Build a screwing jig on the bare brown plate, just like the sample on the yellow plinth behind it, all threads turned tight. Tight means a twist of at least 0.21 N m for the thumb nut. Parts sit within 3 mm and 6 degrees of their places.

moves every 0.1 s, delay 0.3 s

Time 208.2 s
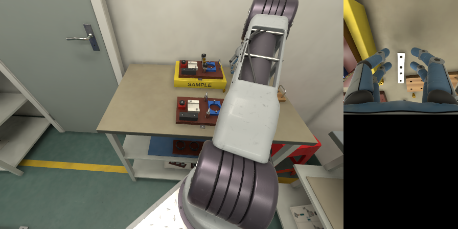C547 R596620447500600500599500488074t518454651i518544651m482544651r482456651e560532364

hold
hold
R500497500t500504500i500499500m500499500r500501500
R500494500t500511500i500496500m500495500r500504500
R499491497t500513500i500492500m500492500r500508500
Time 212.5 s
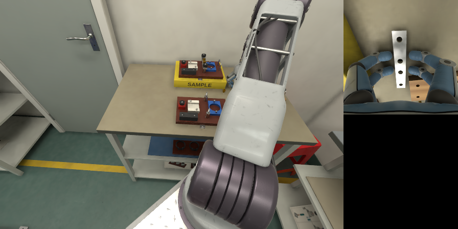C547 R594638430500600500599500486032t518476631i518524630m482524630r482476630e561522358

Rt500503500i500495500m500495500r500505500
Rt500497500i500499500m500499500r500501500
Rt500499498i500496498m500497498r500503498
Rt500502497i500493496m500494496r500506496
Ri500493496m500493496r500508496
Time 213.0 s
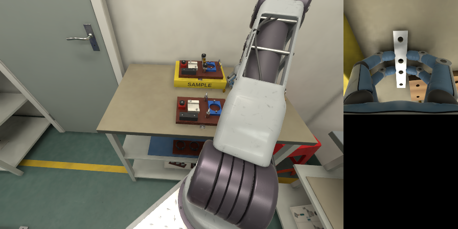C547 R594637430500600500599500485022t518481631i518519631m482518631r482482631e561522358

R500499500i500494497r500507497
R500495500m500494498
R500490500
R500484500
R498479498i500495498
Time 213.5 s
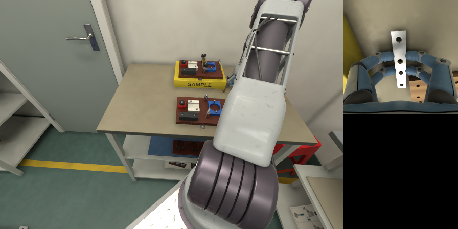C547 R594637430500600500599500485020t518481629i518517630m482518629r482482630e561522358

R494474494
R485473487500499500500
R475473478
R467476471500498500500
R464480467
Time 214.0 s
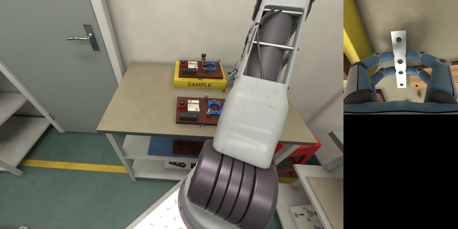C547 R592627428500600500599500486020t518481629i518517630m482518630r482482630e558514354

R463485466499498500500
R462488465
R462489465
R461491465500499500500
R461493465
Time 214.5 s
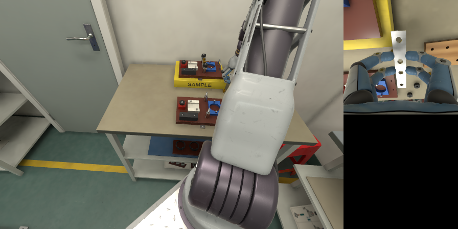C547 R574617412500600500599500489020t518481629i518517630m482518630r482482630e548496342

R461495464500498501500
R461496464499498501500
R461498464
R464501468499499500500
R470503472500499500500
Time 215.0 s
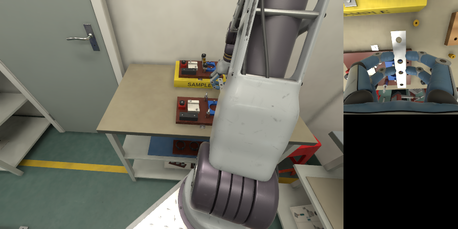C547 R555614394500600501600500491020t518481629i518517630m482517630r482482630e537484329

R478505480
R486506487500499501500
R492506493
R496504496
R499502499
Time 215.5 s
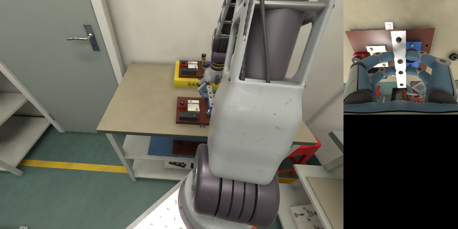C547 R541616382500600501600500493020t518481629i518517630m482517630r482482630e531479322

R500501500
hold
R500500500
hold
hold
hold
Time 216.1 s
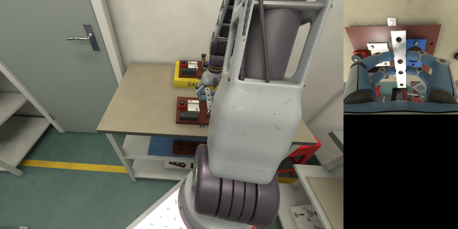C547 R540617381500600501600500493020t518481629i518517630m482517630r482482630e530479323

hold
R500501500
R500504500499502500500
R501506500
R501506501
R500506500
R500506500
R500506499t500502500i500495499m500494497r500508496
R500506500
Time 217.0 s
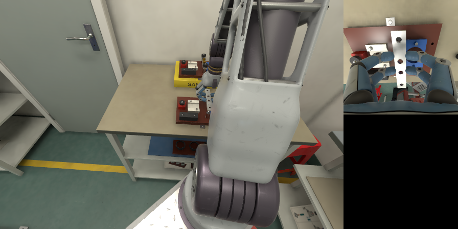C547 R540619381500600500600500491020t518481629i518517630m482517630r482482630e531481325

R500506500
R500506500i500495498
R500506500
R500506500
R500506500
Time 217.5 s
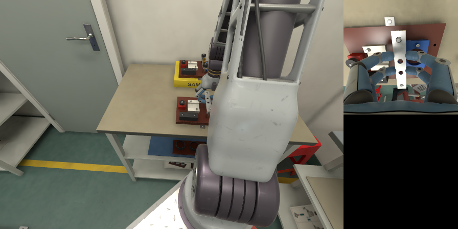C547 R540622381500600500600500491020t518480630i518517630m482517630r482482630e531482327

R500506500
Rr500507497
R500500500
Rr500507498
hold
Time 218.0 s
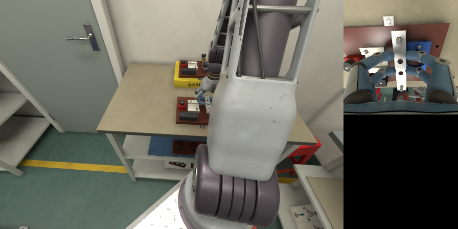C547 R540625381500600500600500491020t518481630i518517630m482517629r482482629e531483329

hold
Rm500495499
hold
Rt500503498i500495497
R500502500
R500503500m500494498
R500503500
